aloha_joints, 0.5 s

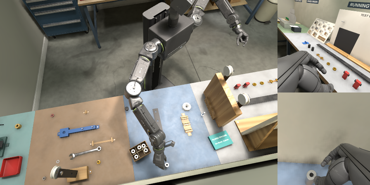R joints 87 66 -103 61 70 -38 73, 620 -581 72, 33 19 -93, 55 -83 2, 15, tips 13 20 104, 13 58 106, 6 37 62, -8 34 55, -18 33 50. L joints 59 121 -77 129 115 -7 45, 401 404 193, 47 -67 -58, -82 -57 0, 15, tips 13 -20 104, 13 -59 105, 5 -36 62, -8 -34 55, -18 -33 50. Torso joints 701. Base. Camera 610 -709 1098, -39 27 -88, 64 77 -5
[1.025, 2.115, -1.337, 2.257, 1.999, -0.126, 0.784, 0.18, 0.013, -0.020, 0.104, 0.013, -0.059, 0.105, 0.005, -0.036, 0.062, -0.008, -0.034, 0.055, -0.018, -0.033, 0.050, 1.520, 1.156, -1.794, 1.057, 1.214, -0.666, 1.277, 0.18, 0.013, 0.020, 0.104, 0.013, 0.058, 0.106, 0.006, 0.037, 0.062, -0.008, 0.034, 0.055, -0.018, 0.033, 0.050, 0.701, 0.000, 0.000, 0.000]

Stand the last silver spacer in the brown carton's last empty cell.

[1.024, 2.114, -1.336, 2.256, 1.999, -0.126, 0.784, 0.19, 0.013, -0.020, 0.104, 0.013, -0.058, 0.105, 0.005, -0.037, 0.062, -0.008, -0.034, 0.055, -0.017, -0.033, 0.049, 1.466, 1.106, -1.803, 1.013, 1.167, -0.619, 1.350, 0.26, 0.013, 0.016, 0.104, 0.013, 0.063, 0.106, 0.006, 0.037, 0.062, -0.008, 0.034, 0.055, -0.018, 0.033, 0.050, 0.701, 0.000, 0.000, 0.000]
